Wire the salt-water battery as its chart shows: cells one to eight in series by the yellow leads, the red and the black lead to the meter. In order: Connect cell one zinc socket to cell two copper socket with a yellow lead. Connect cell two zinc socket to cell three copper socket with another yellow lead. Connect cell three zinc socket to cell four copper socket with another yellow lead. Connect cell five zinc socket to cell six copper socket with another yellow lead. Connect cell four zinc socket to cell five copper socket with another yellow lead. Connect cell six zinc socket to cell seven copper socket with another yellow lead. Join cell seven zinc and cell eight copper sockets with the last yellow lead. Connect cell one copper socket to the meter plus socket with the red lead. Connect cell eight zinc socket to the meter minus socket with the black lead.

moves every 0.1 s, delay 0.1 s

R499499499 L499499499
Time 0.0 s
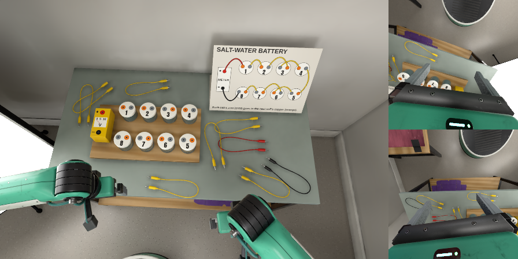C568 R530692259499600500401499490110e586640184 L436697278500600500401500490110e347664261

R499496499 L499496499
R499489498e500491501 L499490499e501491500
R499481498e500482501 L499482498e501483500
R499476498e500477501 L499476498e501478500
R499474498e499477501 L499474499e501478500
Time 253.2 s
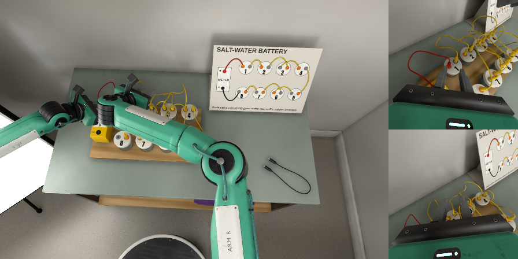C568 R468702373538562569588500452029e521648287 L427726367560566546561500421029e328667274

B505502426
B505502423
B505502422
B506502421
B506502422
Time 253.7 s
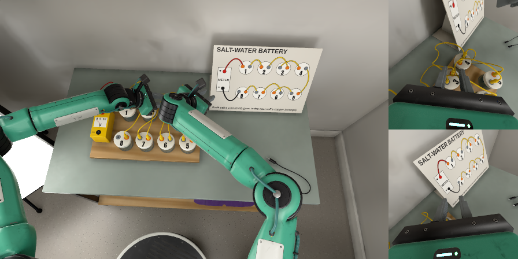C568 R524702366556562555570500429029e549648268 L483726372570566527535500407029e360667310

B505502425
B504501430
B504501433
B504502439
B504502446
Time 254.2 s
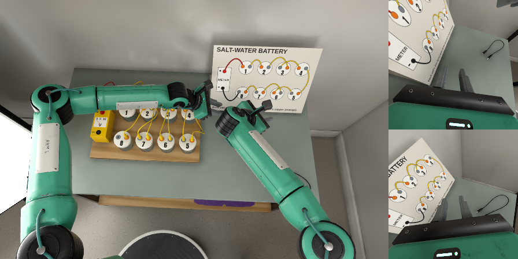C568 R572702344569562538548500412029e570648243 L534725361575566507509500400029e400667336

B503501454
B502501463
B502501472
B502501482
B501500492
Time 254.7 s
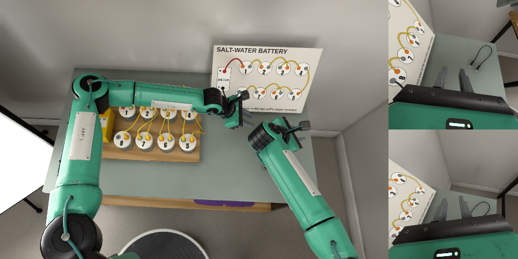C568 R594702327574562527535500406029e578648226 L560725350575566496494500400029e426667345

hold
hold
hold
hold
hold
R497500490500497500504 L500505496501502505500
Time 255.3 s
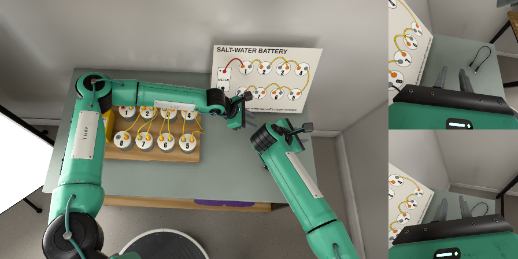C568 R595702326574562526534500406029e579648224 L561726349575566495493500400029e429667346

R492500479500494500510 L500512492501504511500
R489501463500490501500 L501522486503508520500
R484502450500486502506 L501531482505511528500
R482503442500484502500 L503533479506512533500
R480504440499484501506e532491451 L508528477508513534500
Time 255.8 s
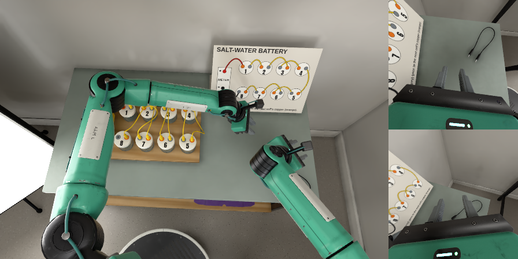C568 R590703312568563537548500412045e591644211 L561736345553584491482501402029e442666346

R479505440498483501500e528491450 L520515473510514534500
R480504442498484501504e524494451 L532500470512514532500
R484503452499487501500e518497459 L539490467514514530500
R488503464499490501500e512499469 L540486467514513528500
R491501478499493501500e506500481 L538489469514512525500
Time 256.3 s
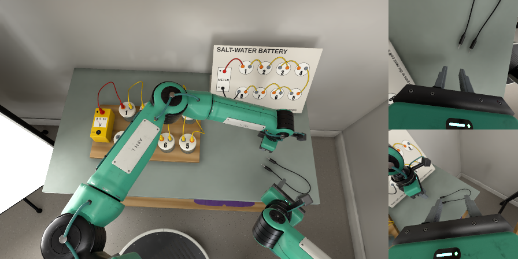C568 R579706280552565555573500431055e607640181 L576741329488599506454500411029e498660326

R495500490 L534495472514511522500
R498500497 L522508481511508515500
L508522491506504507500
L499525500503502502500
L497518502
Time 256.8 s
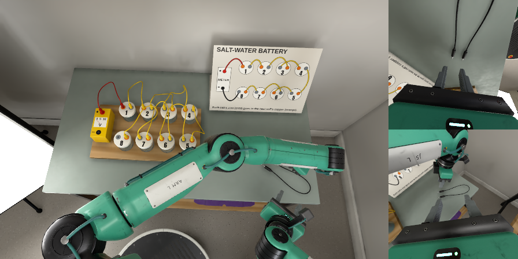C568 R578706275549566557576500435055e608640179 L589744318462589526442499418029e520667300

L497510501
hold
hold
hold
hold
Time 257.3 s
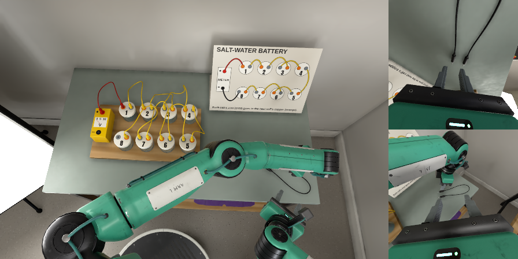C568 R578706276550566557575500434055e608640179 L589750319462588527442500419029e521671298

hold
hold
R498500500 L498499500
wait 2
R499499500 L496506502
L494514503500499500500
L493522504
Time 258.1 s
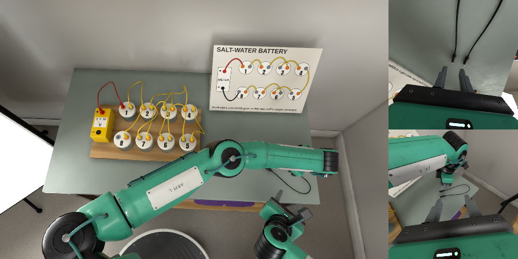C568 R578706276550566557575500434055e608640179 L588752320462589527442500419029e521673298

L493525504500499500500
L494521503
L496515501
L496510500
L497507500
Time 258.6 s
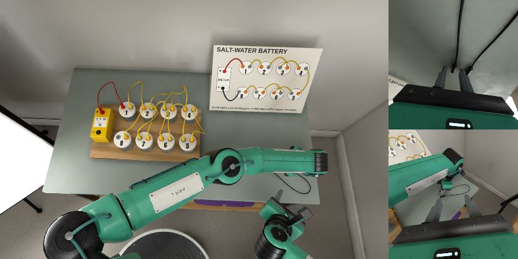C568 R578706276550566557575500434055e608640179 L586764322462588526443500418029e521680294

hold
hold
hold
L498501499500500500491
L498500499500500499471
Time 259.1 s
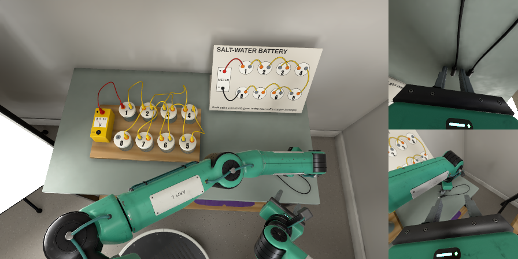C568 R578706276550566557576500434055e608640179 L586765322461588527443500418028e521681292

hold
hold
L497500500500500500500
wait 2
L497496500
L497490500
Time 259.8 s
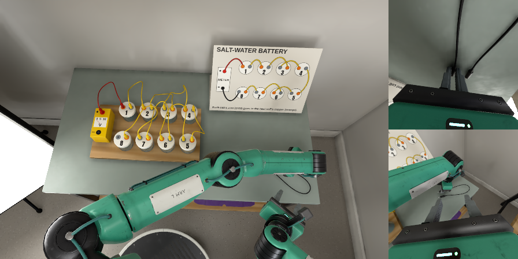C568 R578706276550566557575500434055e608640179 L586765322462589526443500418011e521680294

L497477500500500498500
L497466500499499496500
L494458502498496490500
L492455502498494485500
L489449504498493479500
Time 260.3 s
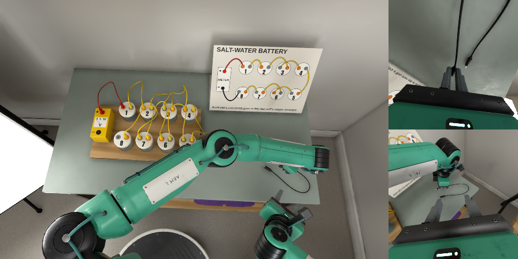C568 R578706276549566557576500434055e608640179 L584749322471592525446506416011e510663314

L488446503498492473500
L486443504499493469500
L485441504501494468500
L485440504502495468500
L486440503504497469500
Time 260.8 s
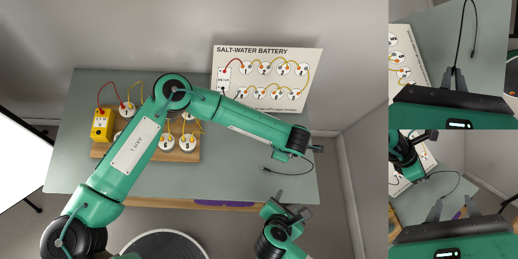C568 R577706276550566557576500434055e608640179 L577719325521595524467530411011e475644339

L487442503505499472500
L489444503506501474500
L492447502504502479500
L495450501502504484500
L498454500500505487500
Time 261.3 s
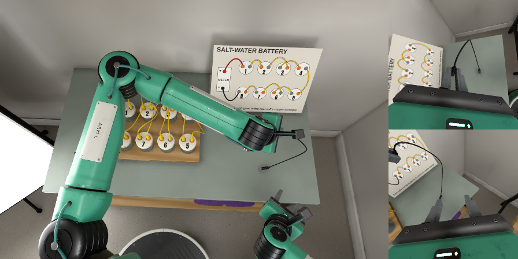C568 R577706276550566557576500434055e608640179 L571689326562573530485549414011e450640345

L500455499499506489500e480492501
L500455499499506490500e483491500
L500454499499506490500e484493500
R499499499 L500455499498505490500e486495500
R499499500500499500500 L500455498498505490500e487496500
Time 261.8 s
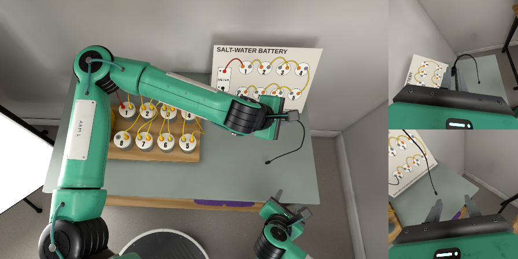C568 R577706276550566557576500434055e608640179 L571666327577560523486550415011e441636345

R497501506500497500500 L499455498499506490500e488495499
R494503514500495500500 L500455499499506490500
R489506525500492500500 L500459499499505491500
R485509534499490501500e491506525 L499465499499505492500
R484511537499491501500e490506527 L500476499499504494500
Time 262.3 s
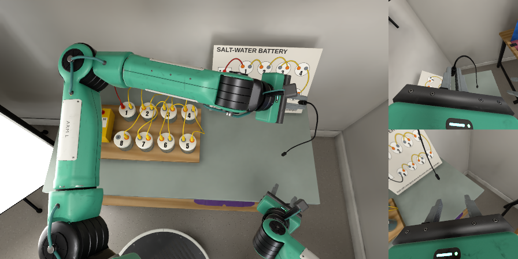C568 R574709285544566561581500442055e605642186 L571640327589544512486550415011e433633345

R485511536500492500500e489509527 L500486499
R488510528500494500500e491509521 L500493499500500499500
R492506517e494507514
R495502508500498500500e497504507
Re498502504
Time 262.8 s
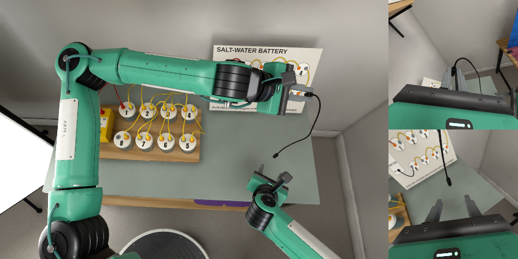C568 R568714301537567564587499451055e601645197 L571635327591540509486550414011e433633344

R500499499501500500500
hold
hold
hold
hold
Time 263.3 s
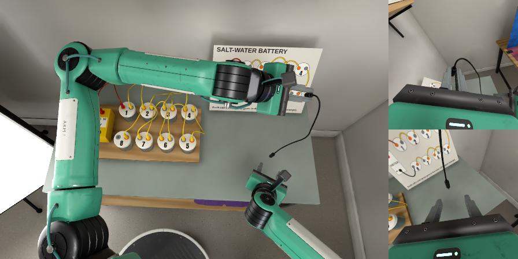C568 R568714301536567565588500452055e601646197 L571635327591540509486550414011e433633345

R501499497 L500499497
L501499496
R500499498
L500499498
hold
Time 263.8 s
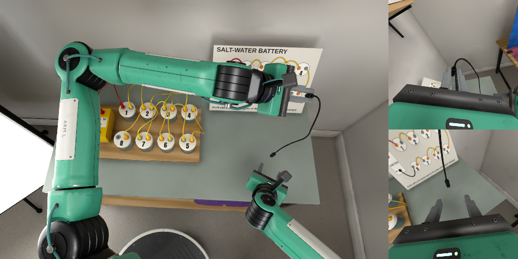C568 R568714301536567565587500452055e601646196 L572635326591540509486550414011e433633345

hold
hold
hold
hold
hold
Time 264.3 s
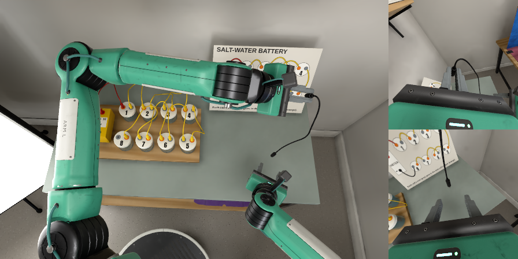C568 R568714301536567565587500452055e601646196 L572635327591540509486550414011e433633345

hold
hold
hold
hold
hold
R502500504
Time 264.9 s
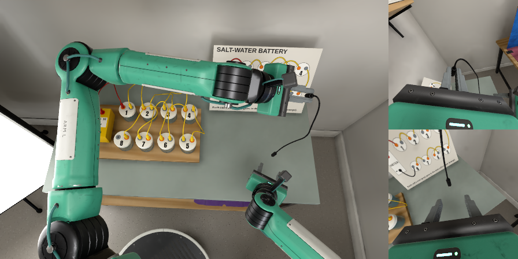C568 R568714301536567565587500452055e601646196 L572635327591540509486550414011e433633345

R505502512
R508504520499500501500
R511505526e492504514
R512503525e491503515
R511501521e492503513
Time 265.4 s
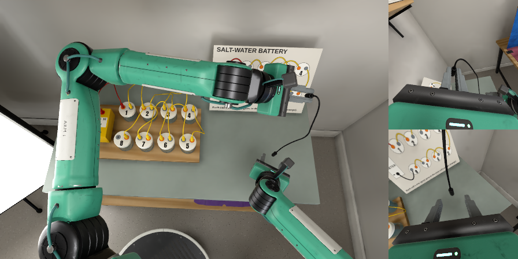C568 R572716311536568564587500451055e599647201 L572635327591540509486550414011e433633345

R507499513
R504499507
hold
R501499500
hold
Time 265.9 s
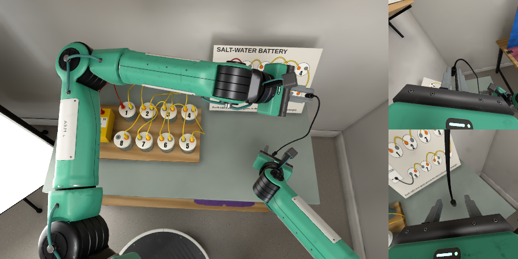C568 R575716317536568565588500452055e596648204 L572635327591540509486550414011e434633344

hold
R500498498500500500491
R500497498500500500460
R500497499500500500460
R499498499500500500475
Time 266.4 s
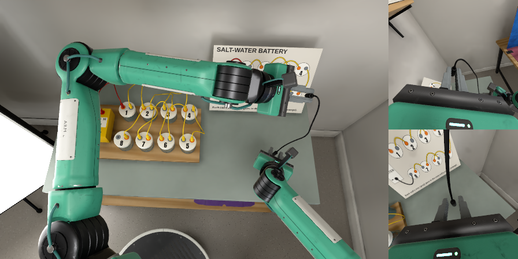C568 R576716317536568564587500452011e596648204 L572635327591540509486550414011e433633344

hold
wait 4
B500500501
B499500508
B499500518
B498500527
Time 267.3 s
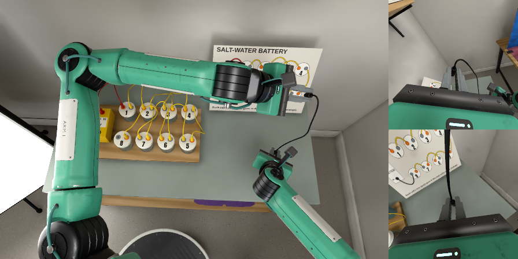C568 R573716319534568565588500453010e596648208 L569635328591541511488550414011e429633344

R499499499 B497501537
B497501546
B497501553
B496501560
B495501566
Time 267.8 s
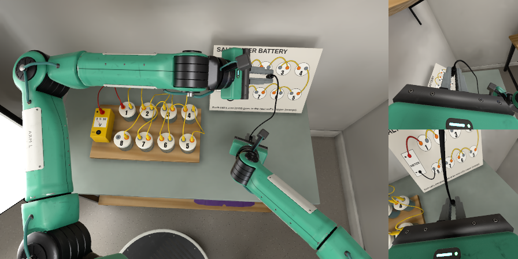C568 R551716334525568569594500466010e590648225 L546635342588540524501550413011e407633337

B495500571
B495501575
B495501577
B494501578
B494501579
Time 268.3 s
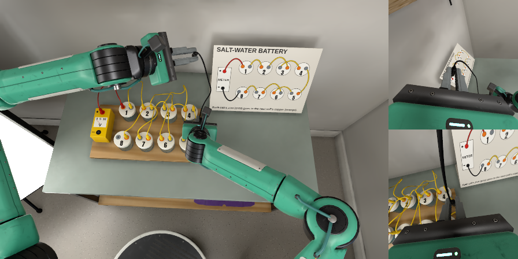C568 R505716351505568573600500494010e572648258 L498635358578540547524550417011e365633315

B495501577
B495501575
B495501572
B495501565
B496500559
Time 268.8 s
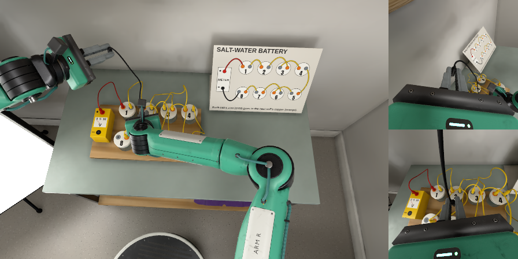C568 R449716355481568571597500525010e539648289 L439635359560540569549550429011e325633273

B496500553
B497501545
B498501536
B498500527
B499500517
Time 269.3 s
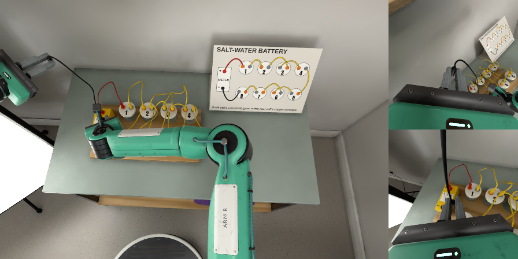C568 R418716349469568567591500542010e520648299 L408635351547540579561550438011e312633250

B500500507
hold
hold
hold
hold
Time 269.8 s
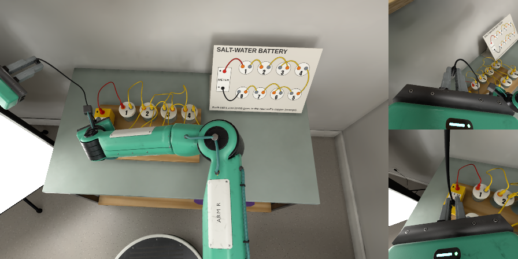C568 R415716348468568566590500544010e519648300 L405635351545540580562550440011e311633248

hold
hold
hold
R505497498500506500500 L501508500499499499500
R509495497499513500500 L500520501497498497500
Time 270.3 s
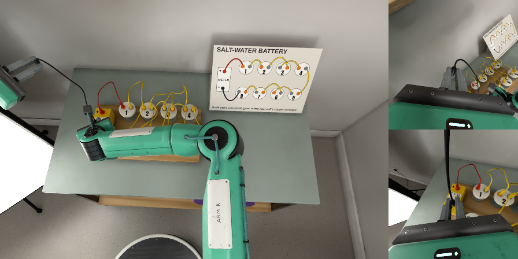C568 R415716348470568567591500540010e519648300 L405637351545541580563549440011e311634248

R513496495498522500500 L499537504494497493500
R518498494498530499500e477502500 L498551506493496491500
R521503494498534499500e473503499 L497558507492495490500
R521509494498533500500 L498557506491495489500e499526504
R518521494498528500500 L499550507491495488500e501523505
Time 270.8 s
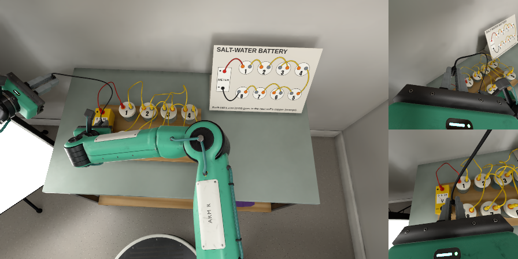C568 R424717346508571570599501488010e508650300 L403664354546544577574529440011e309646249

R514531496498522500500 L499542508491494488500e502518505
R509533497499514500500 L498536508491494488500
R505528498500507500500 L498529507492494488500
R503520498500503500500 L498520504495496491500
R501512499 L500511501497498495500
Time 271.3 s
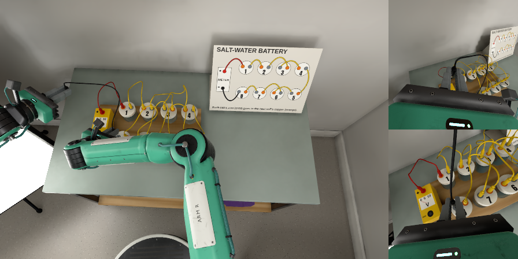C568 R429733345524572565594500465010e502661299 L402683359548545575584502445011e310655251

R501505499 L501504500
L501500499
hold
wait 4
R500498499
hold
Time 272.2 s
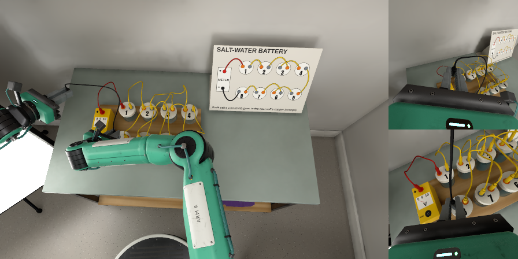C568 R428734345524572565594500465010e501662299 L401684359548545575584500446011e310656251

hold
hold
R501502499
R501504499
R501506499
R501507498
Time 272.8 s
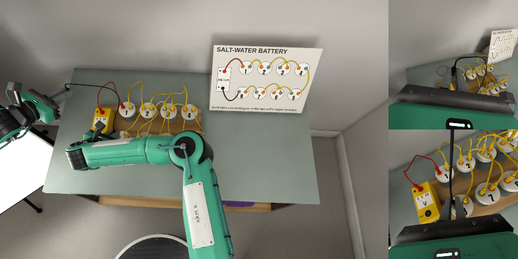C568 R428735345524572565594500465010e501663299 L401684359548545575584500446011e310656251

R501506498
R501505499
R501504500
R501504499
hold
